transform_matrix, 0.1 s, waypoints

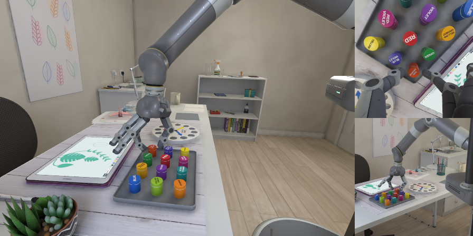R 664 286 52, 3 4 -100, 52 85 5, 42, tips 0 -34 176, 30 124 157, 0 31 178, -30 124 157. Base. Camera 323 730 323, 46 -84 -30, -87 -49 3
matrix: -0.855 0.518 0.026 0.664 0.519 0.854 0.044 0.286 0.001 0.051 -0.999 0.052; gripper: 0.042; thumb: 0.000 -0.034 0.176; index: 0.030 0.124 0.157; middle: 0.000 0.031 0.178; ring: -0.030 0.124 0.157
base: 0.000 0.000 0.000

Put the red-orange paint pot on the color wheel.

matrix: -0.855 0.518 0.028 0.665 0.519 0.853 0.045 0.285 0.000 0.053 -0.999 0.046; gripper: 0.036; thumb: 0.000 -0.032 0.176; index: 0.030 0.125 0.157; middle: 0.000 0.029 0.178; ring: -0.030 0.125 0.157
base: 0.001 0.000 0.000
